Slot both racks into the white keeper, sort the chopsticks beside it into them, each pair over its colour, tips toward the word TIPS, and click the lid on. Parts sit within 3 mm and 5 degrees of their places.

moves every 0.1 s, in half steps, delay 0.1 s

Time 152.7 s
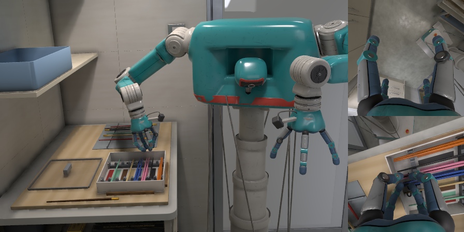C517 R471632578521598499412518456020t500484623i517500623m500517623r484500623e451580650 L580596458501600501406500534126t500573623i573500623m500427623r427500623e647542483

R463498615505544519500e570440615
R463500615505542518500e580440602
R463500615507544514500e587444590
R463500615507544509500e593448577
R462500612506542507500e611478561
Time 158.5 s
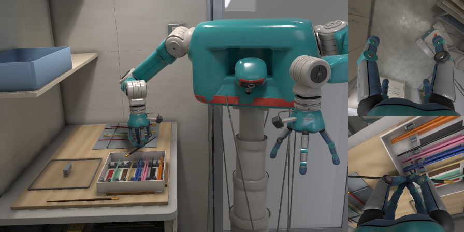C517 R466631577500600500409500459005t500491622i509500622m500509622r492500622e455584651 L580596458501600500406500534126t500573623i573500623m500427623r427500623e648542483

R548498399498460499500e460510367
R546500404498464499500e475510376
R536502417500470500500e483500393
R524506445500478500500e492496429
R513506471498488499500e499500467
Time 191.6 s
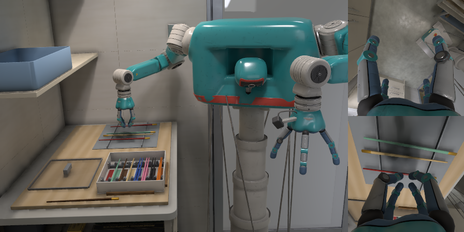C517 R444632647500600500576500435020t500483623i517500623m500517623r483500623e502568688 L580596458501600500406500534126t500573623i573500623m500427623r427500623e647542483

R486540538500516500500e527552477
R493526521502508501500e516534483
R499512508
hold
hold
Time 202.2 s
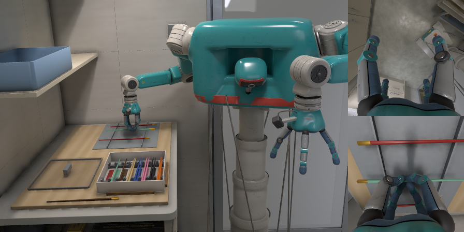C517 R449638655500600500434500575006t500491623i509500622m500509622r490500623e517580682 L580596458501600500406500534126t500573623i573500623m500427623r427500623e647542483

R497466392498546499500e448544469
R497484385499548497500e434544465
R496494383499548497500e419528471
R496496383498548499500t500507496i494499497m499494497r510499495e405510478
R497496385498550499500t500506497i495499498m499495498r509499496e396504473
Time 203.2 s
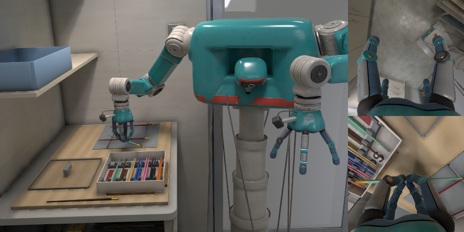C517 R447631595500600500514500599006t500490624i509500622m500509622r490500624e471590662 L580596458500600500406500534126t500573623i573500623m500427623r427500623e648542483

R498496384501550498500i495499498m499495497r510499495e406482400
R499498386501550498500i495499498m499495497r510499495e419480395
R498498388498548499500i495499498m499495497r510499495e434478395
R497500396498544499500i495499498m498495498r510499495e460494400
R497502416500536500500i495499498m498494498r510499495
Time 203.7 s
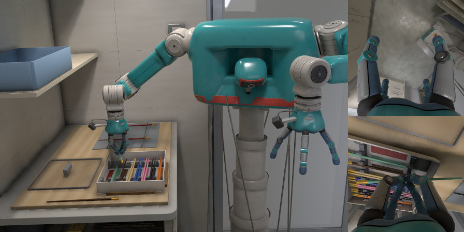C517 R446631560500600500559500580004t500492623i509500623m500510622r491500623e446585629 L580596458500600500406500534126t500573623i573500623m500427623r427500623e648542483

R500506445500524500500i492500495m500492496
R500506474498512499500t500507496i491500494m500491495r510500494
Ri489500494m500490494r511500494
R502498501t500508495i488500493m500489493r512500493
hold
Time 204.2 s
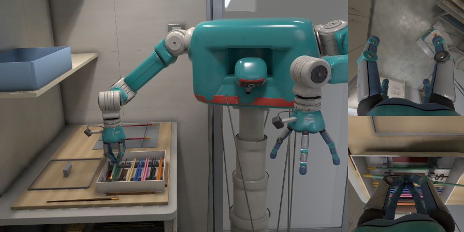C517 R445632550500600500571500570004t500492623i509500623m500509622r491500623e446588621 L580596458501600500406500534126t500573623i573500623m500427623r427500623e648542483

hold
hold
R499498502
hold
R501498503
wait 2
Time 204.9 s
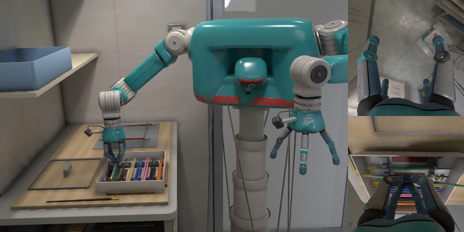C517 R446633550500600500571500570004t500492622i509500623m500509622r491500623e446588622 L580596458501600500406500534126t500573623i573500623m500427623r427500623e647542483

R499496502491500500500
R499498502482498501500
R500502504480498500500
R501508503482498501500
R502524501489498500500
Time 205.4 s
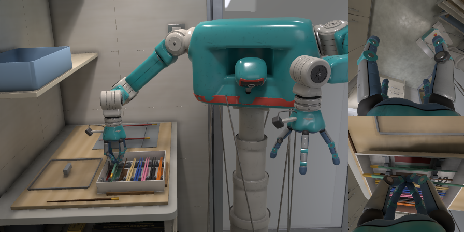C517 R445634550500599487570509571004t500492622i509500623m500509622r491500623e448589629 L580596458501600500406500534126t500573623i573500623m500427623r427500623e647542483

R500534500
R500532500
R502522501t500508496m500489494
R501510503t500505497i492500495m500493496r508500495
Rt500499499i499500498m500500499r500500498
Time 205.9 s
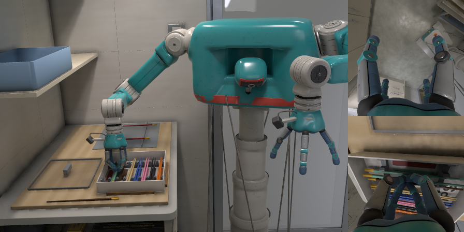C517 R446641550500599486570510571004t500492622i509500623m500509622r491500623e450591629 L580596458501600500406500534126t500573623i573500623m500427623r427500623e647542483

Rt500494501i504500501m500504501r495500501
R500496500t500494501i505500501m500505501r494500501
Rt500495501i505500501m500505501
Rm500503501
Ri501500500r499500500
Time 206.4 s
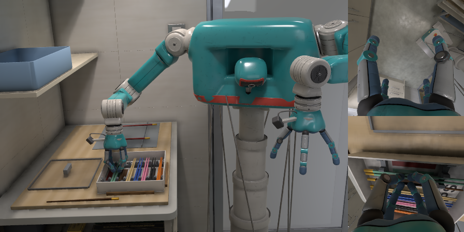C517 R445641550500599486570510571014t500486623i514500623m500514623r486500623e450591629 L580596458501600500406500534126t500573623i573500623m500427623r427500623e647542483

hold
hold
R502484512500498500500t500498500i502500500m500502500r498500500
R501470527500492500500
R501458559502480501500t500498500i502500500r498500500
R502456590506470502500e492450579
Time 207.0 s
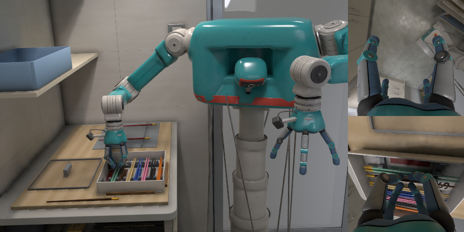C517 R446636556501599486564510576019t500484623i516500623m500516623r484500623e449586636 L580596458501600500406500534126t500573623i573500623m500427623r427500623e647542483

R504470613508464501500e502442597
R504488622508460501500e513436606
R502498625506458502500
R502500625506458502500
R504498626507460503500
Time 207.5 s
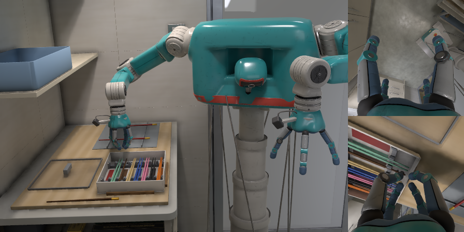C517 R446632588503600493532506595020t500483623i516500623m500517623r484500623e453568663 L580596458501600500406500534126t500573623i573500623m500427623r427500623e647542483

R505498624507460505500
R503500623507458505500e562432579
R502500625507458505500e587458577
R503500623505458504500e614488573
R502500625503458503500e638514564
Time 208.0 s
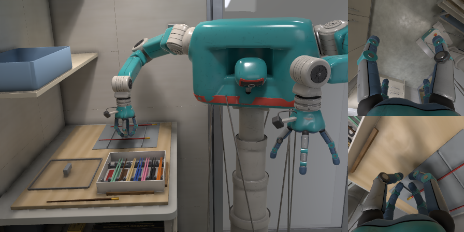C517 R447632619501600499498501600020t500483623i516500623m500517623r484500623e467554681 L580596458501600500406500534126t500573623i573500623m500427623r427500623e647542483

R499500624501458503500e654544543
R499498624501456503500e653558518
R502500625501456503500e635552500
R504502626502456501500e607542490
R503500623502456501500e579526488
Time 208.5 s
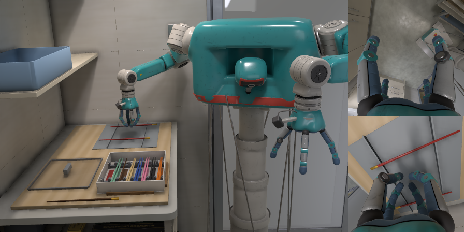C517 R448632657500600499456501590020t500483623i516500623m500517623r484500623e512565690 L580596458501600500406500534126t500573623i573500623m500427623r427500623e647542483

R502502621502458501500e556520487
R502512616502460501500e539526484
R500524600502464501500e522538479
R500528570502474501500e510542476
R499524537502486501500e504534480
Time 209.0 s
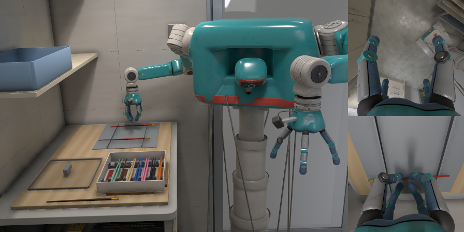C517 R449636683500600499431501572020t500483623i516500623m500517623r484500623e521571686 L580596458501600500406500534126t500573623i573500623m500427623r427500623e647542483

R500514515502494501500e501520487
hold
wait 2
R498498499
hold
R497498497
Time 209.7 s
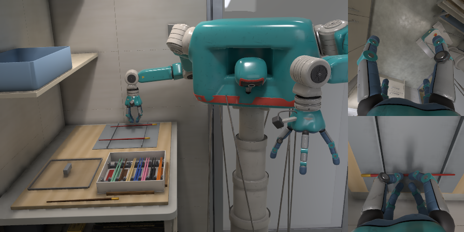C517 R449639686500600500428500569020t500483623i516500623m500517623r484500623e521576683 L580596458501600500406500534126t500573623i573500623m500427623r427500623e647542483

hold
hold
hold
R506500502e506506496
R507502503e508514491
R506510501e506520485
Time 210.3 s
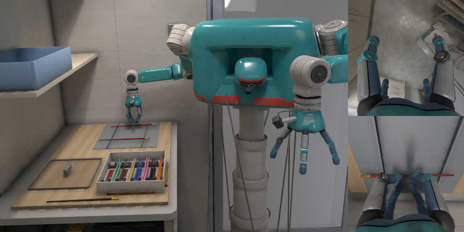C517 R450639686500600500428500569020t500483623i516500623m500517623r484500623e522578682 L580596458501600500406500534126t500573623i573500623m500427623r427500623e647542483

R504520500e503522484
R502522501e501518487
R500516500t500504500i496500500m500495500r504500500
R500508500t500505500r505500500
R500504500i495500500m500494500r505500500
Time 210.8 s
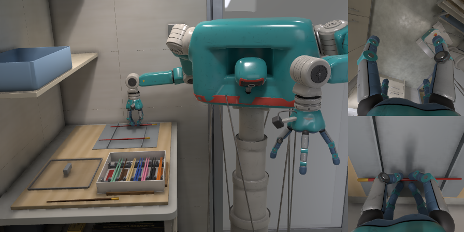C517 R450644686500600500428500569017t500485623i515500623m500515624r485500623e522581680 L580596458501600500406500534126t500573623i573500623m500427623r427500623e647542483

Rt500505500i495500500m500494500r505500500
Rt500501500i495500500m500494500r506500500
Rt500501499i498500499m500496498r503500498
Rt500505497i493500496m500491495r508500495
R500498500t500509495i488500492m500487491r512500492
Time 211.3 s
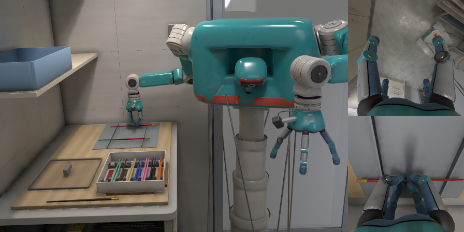C517 R450644686500600500428500569009t500488623i512500624m500511624r489500624e522581680 L580596458501600500406500534126t500573623i573500623m500427623r427500623e647542483

R500486500t500509495i487500492m500487492r512500493e501504498
R500472496500502500500e503510493
R498452475500508500500t500505497i490500494m500490494r509500495e504514491
R498436449500518500500t500505497e501510494
R496442420500528500500r510500495e491516490
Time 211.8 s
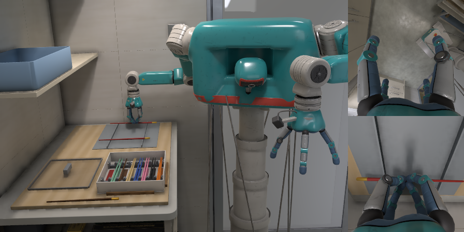C517 R450636682500600500431500572004t500491621i510500622m500508622r491500622e522583678 L580596458501600500406500534126t500573623i573500623m500427623r427500623e647542483

R493458397500536500500e480520485
R491478385498540499500e472534475
R490490382498540499500e463536475
R492496379498540499500e454518491
R493498381498542499500e440498507
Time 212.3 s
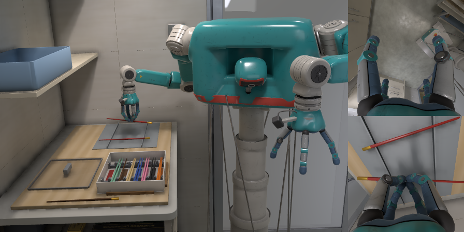C517 R447629652500600500459500591004t500491621i510500622m500508622r492500622e514590674 L580596458501600500406500534126t500573623i573500623m500427623r427500623e648542483

R493498381498542499500e427492508
R493498379496542498500e414492502
R493498381492542503500e415492496
R494496382488542508500e418494488
R495496385486542513500e425498481
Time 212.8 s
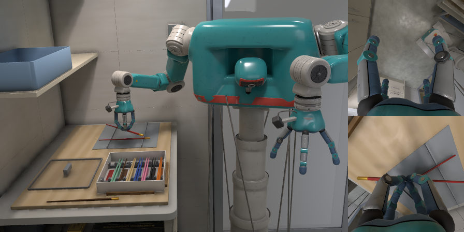C517 R445629623498600498492501600004t500491621i510500622m500508622r492500622e496589674 L580596458501600500406500534126t500573623i573500623m500427623r427500623e648542483

R495496385481542518500e436508468
R494496382482542521500e440522452
R494498384483542523500e441530435
R495498380484542526500e427524423
R495498380487542525500e412514407
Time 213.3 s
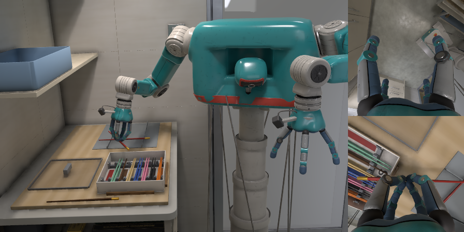C517 R442629587475596489531519593004t500491621i510500622m500508622r492500622e473593659 L580596458500600500406500534126t500573623i573500623m500427623r427500623e648542483

R494498382492542525500t500505498i489499494m501490494r510499494e407510388
R495500385493540525500e404494369
R497506392494538524500e403470362
R497512407497532523500e420462367
R498516440498522514500i489499493m501490494r510499494e454474406
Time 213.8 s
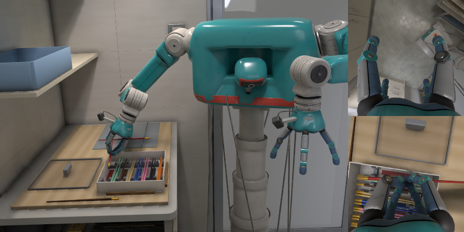C517 R440630556448586497555536575004t500491622i510500622m500508622r492500622e448589624 L580596458500600500406500534126t500573623i573500623m500427623r427500623e648542483

R500516470499512506500i489499493m501490494r510499494e483488449
R502510490499504502500i489499493m501490494r510499494e495496481
Ri489499493m501490494r510499494e498498495
Ri489499494m501490495r510499494
Ri489499494m502490495r510499494
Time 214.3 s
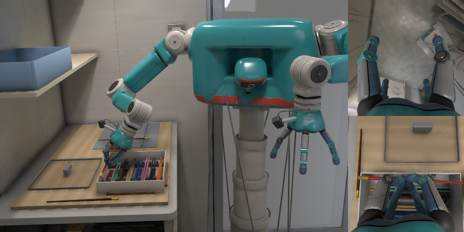C517 R439633550443582501559540570004t500491622i510500622m500508622r492500622e446588617 L580596458501600500406500534126t500573623i573500623m500427623r427500623e648542483

Ri489499494m502490495r510499494
Ri489499493m502490494r510499494
R504498502i489499493m502490494r510499494
R506498502i489499493m502490494r510499494
Ri489499494m502490495r510499494
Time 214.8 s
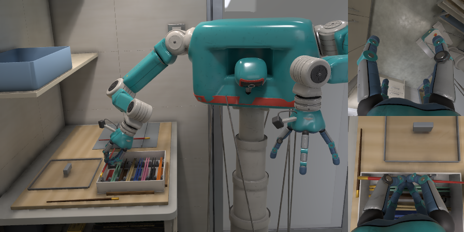C517 R439633550443582501559540570004t500491622i510500622m500508622r492500622e446588618 L580596458501600500406500534126t500573623i573500623m500427623r427500623e647542483

Ri489499494m502490495r510499494
Ri489499494m502490495r510499494
Ri489499493m502490494r510499494
R497500501i488499493m502490494r510499494
R494506499500496500500i488499493m502490494r510499494e492490503
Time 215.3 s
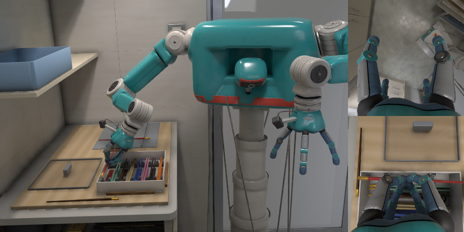C517 R440633550443582501559540570004t500491622i510500622m500508622r492500622e446588618 L580596458501600500406500534126t500573623i573500623m500427623r427500623e647542483

R494518499500494500500i489499493m502491495r510499494e488484502
R496530500i489499493m502491495r510499494e488484497
R497534501500498500500i488499493m502491495r510499494e492488494
R497524501i488499493m502491495r510499494e493492495
R497512501t500503499i493499497m501495498r506499497e495494496
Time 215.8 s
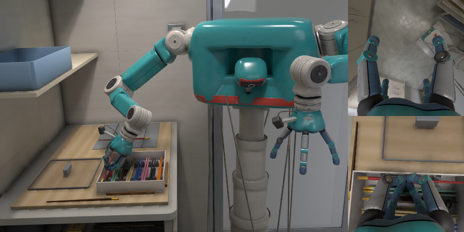C517 R438639550443582499557540572004t500491622i510500622m500508622r492500622e444585617 L580596458501600500406500534126t500573623i573500623m500427623r427500623e648542483

R499504502t500501500i499500500m500499500r501500500e496498498
Rt500499500i501500500m500501500r499500500
Rt500497500i503500500m500502500r497500500
hold
Ri502500500
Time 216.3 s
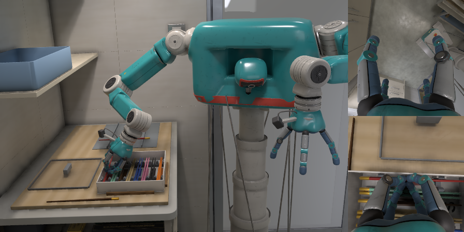C517 R438641550443582499557540572007t500490622i511500622m500510622r490500622e443584617 L580596458501600500406500534126t500573623i573500623m500427623r427500623e647542483

Ri501500500m500502500r498500500
Rm500502500
hold
hold
R502498501
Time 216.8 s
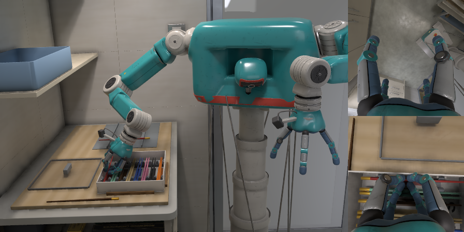C517 R438641550443582499557540572010t500488622i512500622m500512623r488500622e443584617 L580596458501600500406500534126t500573623i573500623m500427623r427500623e647542483

R504496500e494490493
Rt500499500e491486492
R504496502t500498501i501500501m500501501r499500501
Ri502500501e494494498
Rm500502501
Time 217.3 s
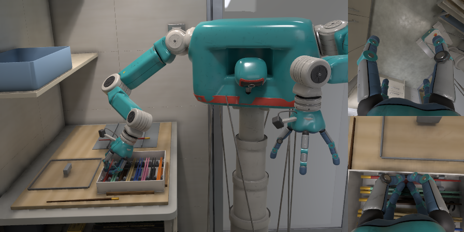C517 R439641549443582499557540572011t500488622i512500622m500512623r487500622e442582615 L580596458501600500406500534126t500573623i573500623m500427623r427500623e648542483

Rm500501500r499500500
hold
R500496500t500497500i503500500m500503500r497500500
R500484496500494496500m500503500e486478496
R498470488500484489500e474454495
R490458474505462478500e464434502
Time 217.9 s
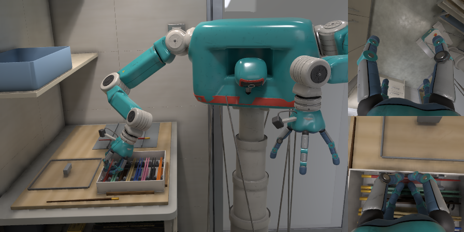C517 R439640549444583498556539573018t500485623i515500623m500515623r485500623e440580615 L580596458501600500406500534126t500573623i573500623m500427623r427500623e647542483

R482456455508442466500e463424504
R473468442512430462500e473436493
R469486436519426460500e482456471
R465496435526424465500e492478442
R466496433528422471500e503496418
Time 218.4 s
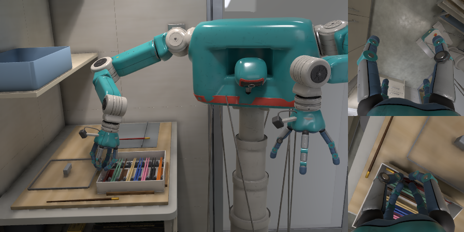C517 R433632534481597488513515598020t500484623i516500623m500517623r484500623e432563608 L580596458501600500406500534126t500573623i573500623m500427623r427500623e648542483

R469496430525420478500
R469502430518418488500
R470520434511422496500
R473538442504428500500
R478540460499448502500
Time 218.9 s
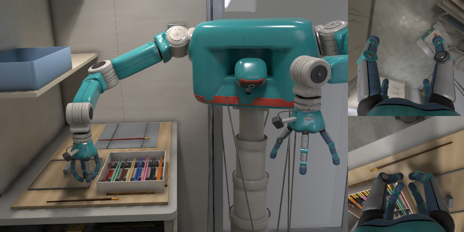C517 R425636516500600500445500584020t500484623i516500623m500517623r484500623e438566583 L580596458501600500406500534126t500573623i573500623m500427623r427500623e648542483

R487530479499470502500
R494516493499486502500
hold
R499498502
hold
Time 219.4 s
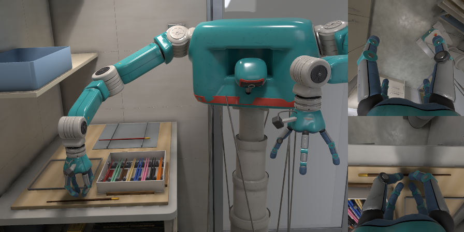C517 R422642511500600500429500571020t500484623i516500623m500517623r484500623e441567578 L580596458501600500406500534126t500573623i573500623m500427623r427500623e648542483

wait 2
R499508502
R499518502
R501524503
R501520503
R502512501
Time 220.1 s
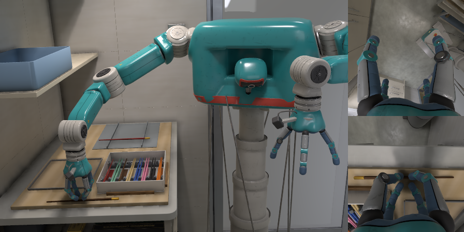C517 R422645511500600500430500571020t500484623i516500623m500517623r484500623e442569577 L580596458501600500406500534126t500573623i573500623m500427623r427500623e647542483

hold
hold
Rt500504500i496500500m500496500r504500500
Rm500495500r505500500
Rt500504500i496500500m500495500r505500500
Rt500504500i495500500m500495500r505500500
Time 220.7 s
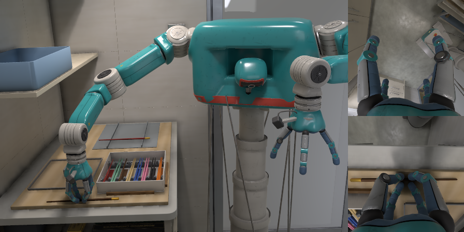C517 R422647511500600500430500571013t500487623i514500623m500514623r487500623e443570577 L580596458501600500406500534126t500573623i573500623m500427623r427500623e647542483

Rt500504500i495500500m500495500r505500500
Rt500504500i495500500m500495500r505500500
Rt500501499i499500499m500498499r502500499
Rt500503498i494500497m500494496r506500496
Rt500505497i492500495m500491495r509500495
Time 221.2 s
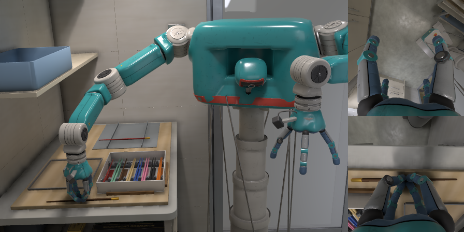C517 R422647511500600500430500571006t500490623i510500623m500509623r490500623e443570577 L580596458501600500406500534126t500573623i573500623m500427623r427500623e648542483

hold
Ri492500495m500492495r509500495
Rt500504498i491500495m500491495r510500495
Rt500505497i489500494m500489494r511500494
R501496503t500506496i488500493m500488493r512500493
R501486503
R501470503500504500500
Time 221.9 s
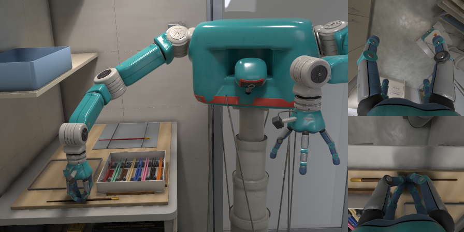C517 R422647512500600500429500571003t500492622i509500623m500509623r491500623e443570577 L580596458501600500406500534126t500573623i573500623m500427623r427500623e648542483

R508446512500512500500
R517430525500524500500
R530434546500546500500
R543448562499566497500
R550472572499574497500
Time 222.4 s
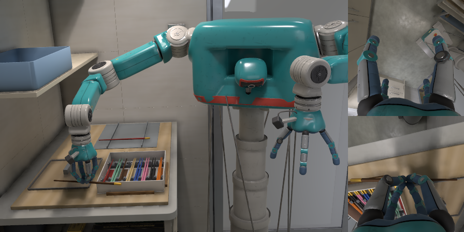C517 R427633518499600500450500587003t500492621i509500622m500509623r491500623e436564587 L580596458501600500406500534126t500573623i573500623m500427623r427500623e647542483

R553488573501578498500e486500572
R555496574501580498500
R553498573501580498500
R553498573501580498500
R553498573502580496500
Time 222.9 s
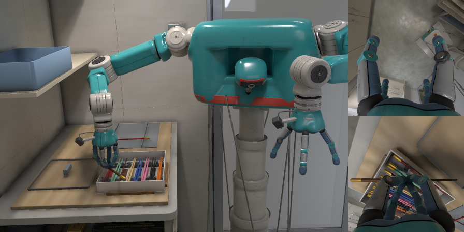C517 R441631538499600500521501598003t500492621i509500622m500509623r491500623e432562606 L580596458501600500406500534126t500573623i573500623m500427623r427500623e647542483

R549500569501576498500
R542504560501566498500
R530506541501544498500
R516508522500524500500
R506504507500510500500
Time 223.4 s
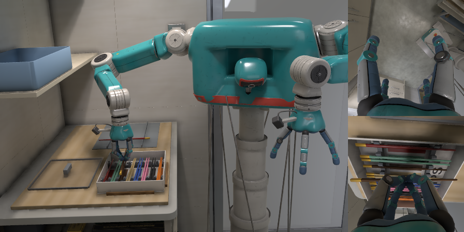C517 R452632553499600500570501571003t500492621i509500622m500509623r491500623e432561620 L580596458501600500406500534126t500573623i573500623m500427623r427500623e647542483

hold
R500498500
hold
hold
Re511528509
Re523554518
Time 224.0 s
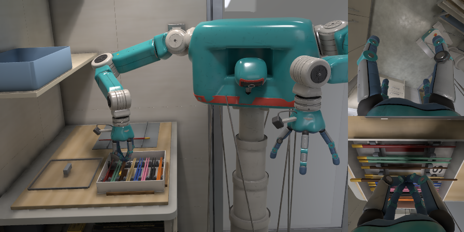C517 R452632553500600500571500570003t500492621i509500622m500509623r491500623e432562620 L580596458501600500406500534126t500573623i573500623m500427623r427500623e647542483

Re529566519
R500496500e533568514
Re539570510
R498498499e544570508
R497498501499500502500e549568504
